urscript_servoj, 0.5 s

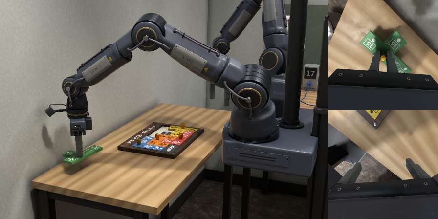R joints 22 14 12 134 -41 35 -23, 304 -266 868, 0 0 -100, 73 -69 0, 110. L joints 8 57 -9 65 -15 55 29, 598 322 805, 0 0 -100, 56 -83 0, 15. Torso joints 497. Base. Camera -247 1517 1371, 39 -88 -28, -91 -41 0
servoj([0.3772, 0.2454, 0.2042, 2.3409, -0.7138, 0.6190, -0.3943]) # right
rq_move(1) # right
servoj([0.1393, 0.9912, -0.1565, 1.1315, -0.2570, 0.9573, 0.5095]) # left
rq_move(221) # left
set_torso([0.497])
set_base([0.000, 0.000, 0.0000])

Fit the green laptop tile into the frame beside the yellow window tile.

servoj([-0.0080, 0.9483, 0.0039, 1.3493, -0.4586, 0.8987, -0.0009]) # left
rq_move(255) # left
set_base([0.000, 0.000, -0.0001])
